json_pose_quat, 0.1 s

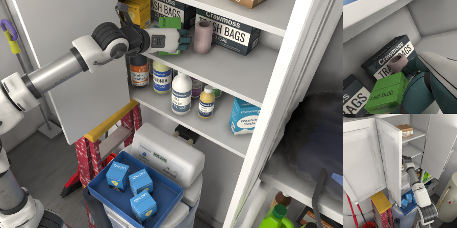R 846 -219 1504, 83 34 -44, 38 -92 0, 88, tips 15 -4 124, 21 99 126, 4 98 126, -13 99 122. Camera 168 -639 1991, 59 36 -73, 53 -85 1
{"arm": {"position": [0.846, -0.219, 1.504], "rotation": [0.102, -0.834, -0.164, -0.517], "gripper": 0.088, "thumb": [0.015, -0.004, 0.124], "index": [0.021, 0.099, 0.126], "middle": [0.004, 0.098, 0.126], "ring": [-0.013, 0.099, 0.122]}}

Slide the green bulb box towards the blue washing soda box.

{"arm": {"position": [0.852, -0.215, 1.504], "rotation": [0.103, -0.834, -0.165, -0.517]}}
